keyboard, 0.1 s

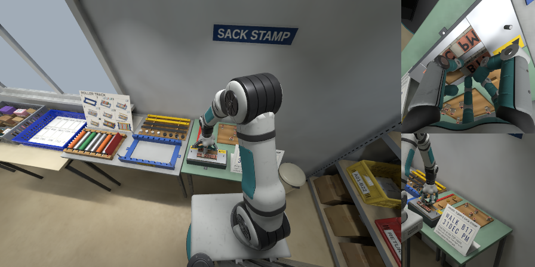R 40 760 476, 2 100 -5, 21 4 98, 29, tips 0 -27 148, 26 -9 109, 11 17 146, -11 16 147, -26 -8 108. Base. Camera 851, 0 78 62, 100 0 0

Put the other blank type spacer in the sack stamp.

> r5 x1 thumb 0 1 0
